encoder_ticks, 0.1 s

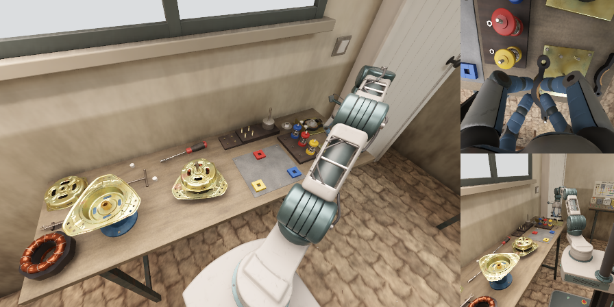R joints 70 -3 41 59 -16 83 83, 331 -578 967, 1 6 -100, -70 -71 -5, 21, tips 0 -21 156, 20 0 155, 0 19 155, -21 0 156. Torso joints 559. Base. Camera 9 123 1531, 60 -34 -73, -49 -87 0
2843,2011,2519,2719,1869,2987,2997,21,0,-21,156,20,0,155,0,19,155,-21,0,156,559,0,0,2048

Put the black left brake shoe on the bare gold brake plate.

2831,2039,2598,2649,1904,2975,3044,6,-1,-13,152,18,-4,155,-4,17,155,-7,-4,149,559,0,0,2048
